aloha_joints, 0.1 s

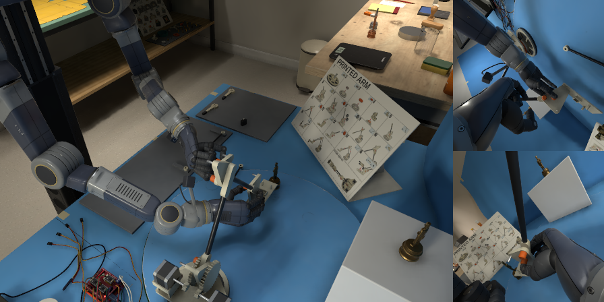R joints -1 33 -12 37 109 -40 -30, 643 30 118, 7 98 -19, 100 -7 1, 26, tips 14 26 125, 19 67 125, 4 67 126, -12 67 122, -27 69 109. L joints 21 14 -60 95 -19 -39 -62, 568 22 188, 92 31 -23, -24 93 29, 12, tips 17 -28 106, 17 -66 108, 6 -44 74, -10 -40 66, -21 -39 60. Torso joints 622. Base. Camera 901 -576 816, -37 67 -65, 88 48 -1
[0.375, 0.253, -1.044, 1.665, -0.336, -0.681, -1.083, 0.12, 0.017, -0.028, 0.106, 0.017, -0.066, 0.108, 0.006, -0.044, 0.074, -0.010, -0.040, 0.066, -0.021, -0.039, 0.060, -0.013, 0.581, -0.218, 0.638, 1.908, -0.700, -0.522, 0.28, 0.014, 0.026, 0.125, 0.019, 0.067, 0.125, 0.004, 0.067, 0.126, -0.012, 0.067, 0.122, -0.027, 0.069, 0.109, 0.622, 0.000, 0.000, 0.000]

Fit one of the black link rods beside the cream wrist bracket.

[0.310, 0.232, -0.982, 1.659, -0.416, -0.722, -0.894, 0.11, 0.017, -0.027, 0.106, 0.017, -0.065, 0.108, 0.006, -0.044, 0.074, -0.010, -0.040, 0.066, -0.021, -0.039, 0.060, -0.013, 0.580, -0.217, 0.637, 1.910, -0.701, -0.526, 0.12, 0.017, 0.052, 0.117, 0.020, 0.041, 0.116, 0.004, 0.064, 0.125, -0.012, 0.067, 0.122, -0.027, 0.069, 0.109, 0.622, 0.000, 0.000, 0.000]
